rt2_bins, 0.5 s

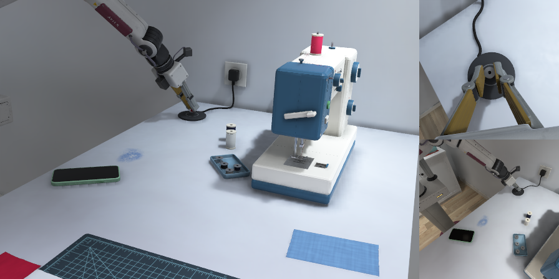R 518 605 805, 24 54 -80, 91 -41 0, 19. Camera 1181 -750 1254, -37 86 -36, 91 41 3

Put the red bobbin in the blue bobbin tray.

0 169 77 162 130 126 113 228
